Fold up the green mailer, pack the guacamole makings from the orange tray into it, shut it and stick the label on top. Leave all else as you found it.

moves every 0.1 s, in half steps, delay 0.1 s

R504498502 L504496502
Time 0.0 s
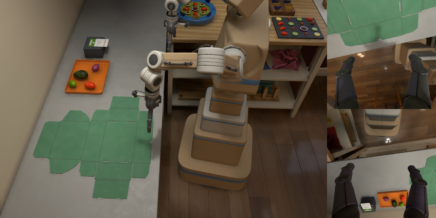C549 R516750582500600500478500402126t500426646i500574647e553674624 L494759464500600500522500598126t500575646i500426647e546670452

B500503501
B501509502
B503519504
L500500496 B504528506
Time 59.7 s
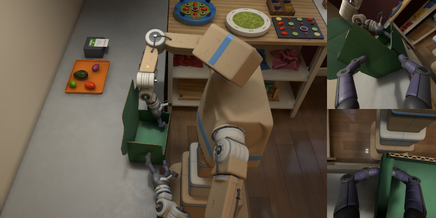C549 R507806491536593497495498400005t500490628i500512629e496716540 L497784426484509598562579503074t500549646i500459647e541742323

L492480525462524537500t500485499i500513498
L492484525455526532500t500489499i500506498
L494486526453528530500t500496500i500494501
L495488530451530527500i500494499
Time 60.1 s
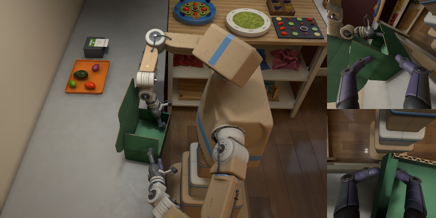C549 R507806491536593496494497400006t500490628i500512629e497716541 L495781430498537593535587466050t500539645i500473644e533737325

L499492530449530527500t500493499i500502497
L503502528447528525500t500485497i500516494
L505508527448526523500t500483496i500519493
L507512529446526523500t500490497i500511496e396462582
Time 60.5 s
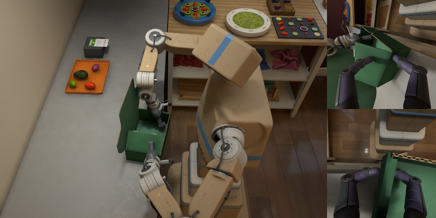C549 R507806491536593496495498400006t500490628i500512629e496716541 L495782433505565576513575435039t500532644i500477640e515733334

L513522529443520509500t500496497i500501497
L519538530440512492500t500494493i500503489e395452633
L526548525442510478500t500493486i500499492e415450634
L527550515448508475500e438454627
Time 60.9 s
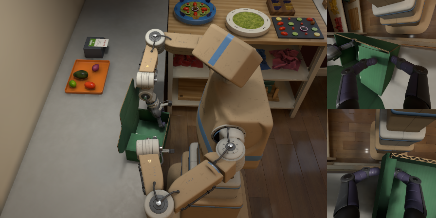C549 R507806492536593497495498400005t500490628i500512629e496716541 L498789436514591538501539408028t500527635i500483629e495722358

L528550505454508474500i500499500e457462612
L528548497462508476500e473470594
L527544495468508479500t500498500i500502500e482478583
L523536492473508483500t500495501i500507498e489484573
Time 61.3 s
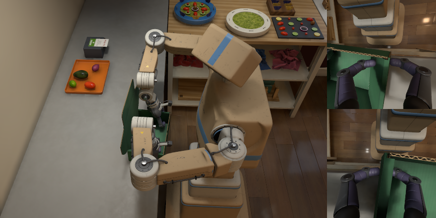C549 R507806492536593498496499400005t500490628i500512629e496716540 L503798435532594510500511401027t500524628i500480629e489715378

L515526491481508488500i500508497e495490556
L509516491489506493500i500508497e495492534
L507516489492502497500t500497500i500509497
L503512488
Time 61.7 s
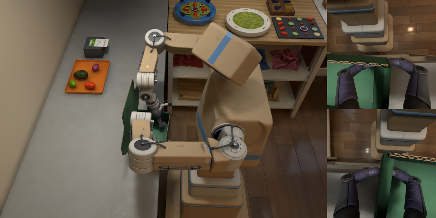C549 R507806492536593498496499400005t500490628i500512629e496716539 L505801434537593500496502400024t500522630i500481626e488712386

L503510488t500497500i500511498
Lt500494497i500510499
Li500511499
Lt500494497i500512498
Li500513497
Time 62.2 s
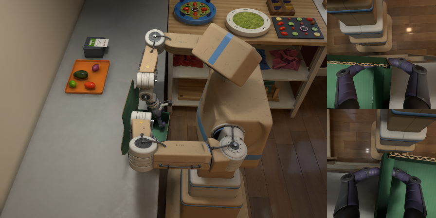C549 R507806492536593498496499400005t500490628i500512629e496716539 L504801433537593499496501400022t500520629i500481627e488712386

L505504492t500494497i500514497
L505498492i500515496
L505498492t500493496i500516495
Lt500493496i500517493
L503500494t500493496i500518492
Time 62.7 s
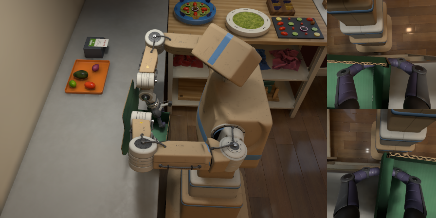C549 R507806492536593498496499400005t500490628i500512629e496716539 L505800433537593499496501400022t500519629i500480629e488712386

Lt500492496i500519491
Lt500492495i500519490
Lt500491495i500520490
Li500521489
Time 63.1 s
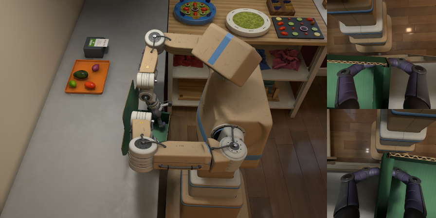C549 R507806491536593498496499400005t500490628i500512629e496716539 L505800433537593499496501400021t500519629i500481629e489712385

Li500521488
Lt500490494i500522487
Li500522487
Lt500489494i500522487
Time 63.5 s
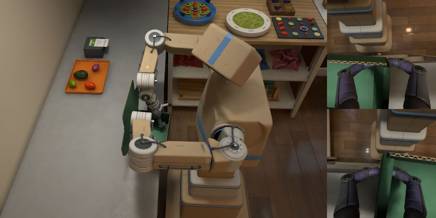C549 R507806491536593498496499400005t500490628i500512629e496716539 L505800432537593499496501400020t500518629i500482629e488712385

Lt500487493i500523486
Li500522487
Lt500487494
L502500504t500490497i500512494
